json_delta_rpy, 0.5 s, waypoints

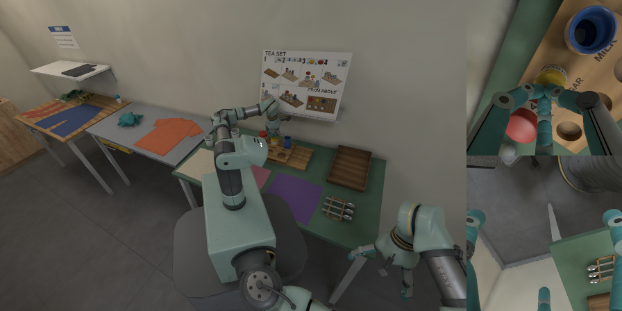R 410 -190 197, 0 0 -100, 0 100 0, 142, tips 0 -82 147, 71 41 147, -71 41 147. L 365 645 100, 16 19 -97, 33 -94 -13, 1, tips 0 9 147, 7 -4 147, -7 -4 147. Base. Camera 17 -368 892, 5 75 -66, 98 -18 -13

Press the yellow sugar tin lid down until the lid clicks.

{"right": {"position": {"x": -0.1, "y": 0.0, "z": 0.1}}, "left": {"position": {"x": 0.5, "y": 0.1, "z": -4.3}, "thumb": {"thumb_x": 0.0, "thumb_y": -5.3, "thumb_z": -1.9}, "index": {"index_x": -6.6, "index_y": 4.0, "index_z": -3.1}, "middle": {"middle_x": 6.0, "middle_y": 3.0, "middle_z": -2.9}}, "base": {"forward": -0.1, "left": 0.1, "turn_left": 0.0}}
